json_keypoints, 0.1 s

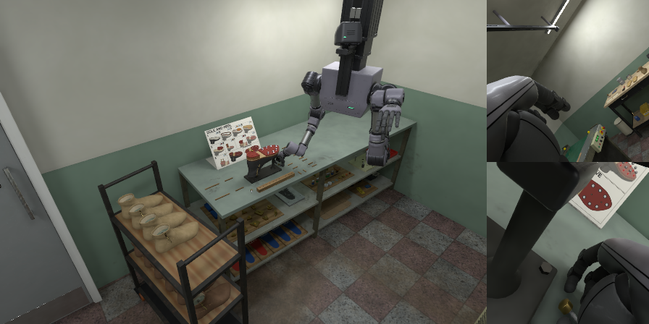R 74 -412 1, 0 -2 -100, -25 -97 2, 15, tips 16 25 109, 23 67 109, 5 44 74, -11 40 66, -27 38 60. L 513 339 673, 63 20 -75, -77 -1 -64, 96, tips 15 12 123, 26 -105 124, 5 -106 125, -16 -106 122, -40 -102 103. Base. Camera 1676 587 1232, -65 -54 -54, -63 78 -3
{"right": {"points": [74.6, -409.2, 120.9, 78.7, -394.5, 0.6, 69.8, -428.6, 1.3], "thumb": [15.6, 25.2, 108.7], "index": [22.7, 67.1, 109.2], "middle": [5.0, 43.9, 73.9], "ring": [-11.3, 39.9, 66.0], "little": [-27.1, 37.7, 59.6]}, "left": {"points": [438.3, 314.8, 763.3, 469.0, 338.7, 635.8, 558.0, 340.0, 710.2], "thumb": [15.0, 12.0, 123.1], "index": [25.9, -105.4, 124.4], "middle": [5.0, -106.2, 125.3], "ring": [-16.1, -106.3, 121.7], "little": [-39.7, -102.0, 103.2]}, "base": [0.0, 0.0, 0.000]}

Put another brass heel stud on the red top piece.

{"right": {"points": [74.6, -409.2, 117.9, 78.7, -394.5, -2.4, 69.8, -428.6, -1.7], "thumb": [15.5, 25.3, 108.7], "index": [22.8, 67.1, 109.3], "middle": [5.0, 43.9, 74.0], "ring": [-11.3, 39.9, 65.8], "little": [-27.1, 37.7, 59.4]}, "base": [0.3, 0.1, 0.000]}
